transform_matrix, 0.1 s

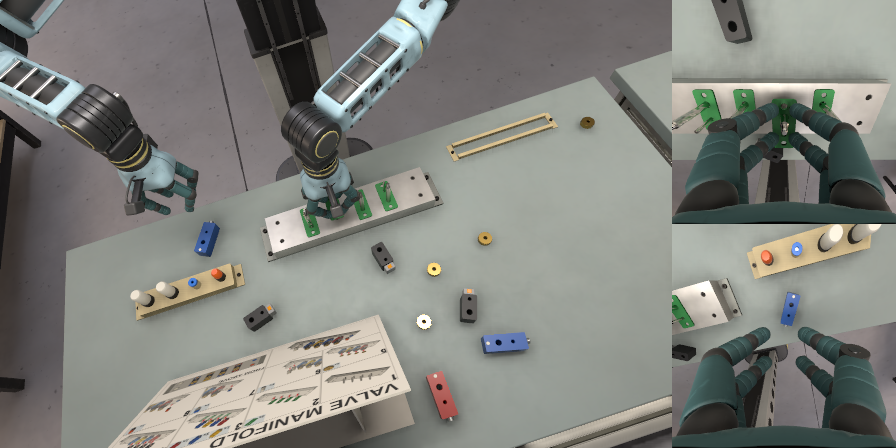R 413 -302 173, 0 0 -100, -23 -97 0, 28, tips 18 -22 131, 19 22 131, -19 21 131, -19 -22 131. L 479 -34 90, -1 0 -100, -1 -100 0, 10, tips 19 13 130, 19 -13 130, -19 -13 130, -19 13 130. Base. Camera 864 -46 763, -45 1 -89, 29 95 -14
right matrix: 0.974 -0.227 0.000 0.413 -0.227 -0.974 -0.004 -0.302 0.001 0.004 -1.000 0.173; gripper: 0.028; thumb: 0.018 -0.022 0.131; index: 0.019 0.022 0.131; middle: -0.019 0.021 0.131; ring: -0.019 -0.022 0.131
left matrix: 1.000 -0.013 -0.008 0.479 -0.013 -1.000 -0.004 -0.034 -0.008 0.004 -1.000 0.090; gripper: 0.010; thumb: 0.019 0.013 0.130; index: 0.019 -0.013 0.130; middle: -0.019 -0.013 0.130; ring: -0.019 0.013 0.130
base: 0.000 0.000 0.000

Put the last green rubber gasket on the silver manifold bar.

right matrix: 0.974 -0.227 0.000 0.413 -0.227 -0.974 -0.005 -0.302 0.002 0.005 -1.000 0.174; thumb: 0.018 -0.021 0.131; middle: -0.019 0.022 0.131
left matrix: 1.000 -0.012 -0.008 0.480 -0.013 -1.000 -0.004 -0.034 -0.008 0.004 -1.000 0.082; gripper: 0.000; thumb: 0.019 0.010 0.129; index: 0.019 -0.007 0.128; middle: -0.019 -0.007 0.128; ring: -0.019 0.007 0.128
